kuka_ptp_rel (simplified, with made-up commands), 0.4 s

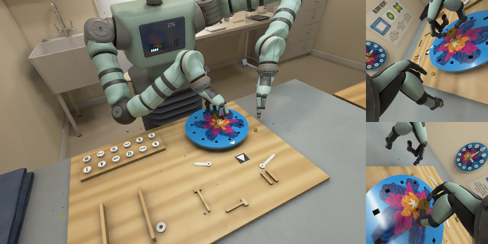R joints 52 12 -43 112 59 -125 89, 461 38 69, 0 0 -100, 94 34 0, 15, tips 14 20 91, 14 57 92, 6 37 54. L joints 101 77 -109 120 69 -31 51, 490 192 68, 0 0 -100, -77 64 0, 48, tips 13 2 103, 12 -80 105, 5 -37 62. Torso joints 200. Base. Camera 915 -239 480, -74 25 -62, 40 91 -10

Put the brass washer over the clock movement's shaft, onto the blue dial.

R: PTP_REL {A1 -0.19, A2 0.23, A3 -0.01, A4 0.03, A5 -0.22, A6 0.41, A7 -0.31}
R: GRIP(0.0)
L: GRIP(47.8)
